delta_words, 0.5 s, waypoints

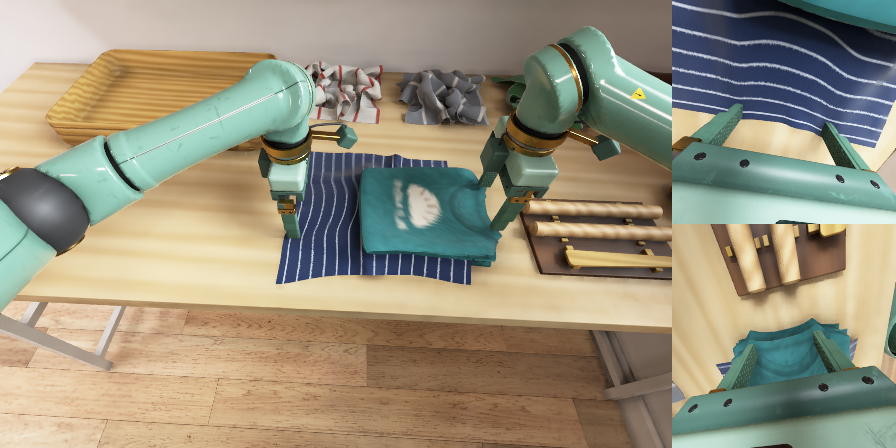R 248 403 333, 0 100 0, -5 0 -100, 78. L -67 444 361, 1 100 0, -5 0 -100, 110. Base. Head 3 54. Camera 1237, 0 81 58, 100 0 0

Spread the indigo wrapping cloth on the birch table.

R down 2 tipaway 0 open 1 L left 19 down 6 ccw 1 open 1 B500500500 E501500
